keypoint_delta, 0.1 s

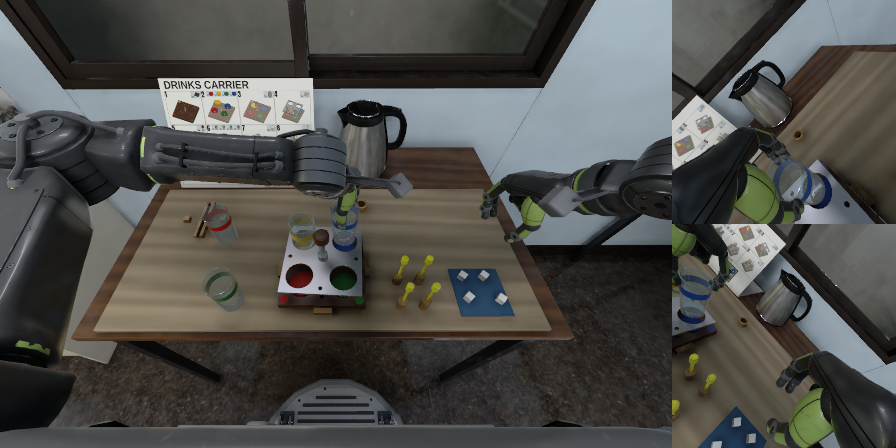R 290 372 293, 0 100 0, -25 0 97, 40, tips 15 19 124, 24 74 125, 6 75 125, -10 40 66, -21 39 60. L 20 410 356, 0 100 -1, -25 -1 -97, 51, tips 15 -14 124, 24 -80 125, 6 -81 125, -10 -43 56, -22 -42 51. Base. Head 0 52. Camera 586, 0 78 62, 100 0 0

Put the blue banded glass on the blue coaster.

R500500500501500495499500504t500500500i500500500m500500499r500500500l500500500 L500504500504499514496499485t501486498i500507499m500508498r500501500l501500500 B500500500
